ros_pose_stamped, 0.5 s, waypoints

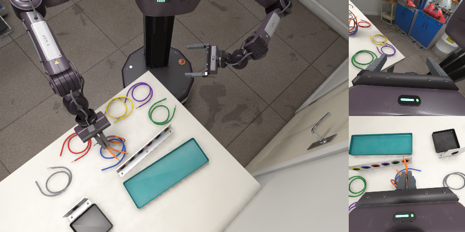R 642 -322 155, 52 29 -80, 48 -88 0, 5. L 337 54 177, -27 -90 -35, -95 21 21, 110. Camera 894 -195 1136, -31 14 -94, 17 98 9
right_pose: {position: {x: 0.6419, y: -0.3218, z: 0.1547}, orientation: {x: -0.919, y: -0.237, z: -0.304, w: 0.077}}
right_gripper: {position: 0.0046}
left_pose: {position: {x: 0.3366, y: 0.0541, z: 0.1770}, orientation: {x: 0.561, y: -0.599, z: 0.286, w: 0.495}}
left_gripper: {position: 0.1100}

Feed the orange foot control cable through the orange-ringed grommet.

right_pose: {position: {x: 0.6807, y: -0.3871, z: 0.1557}, orientation: {x: -0.933, y: -0.170, z: -0.313, w: 0.053}}
right_gripper: {position: 0.0000}
left_pose: {position: {x: 0.3368, y: 0.0542, z: 0.1772}, orientation: {x: 0.560, y: -0.599, z: 0.287, w: 0.495}}
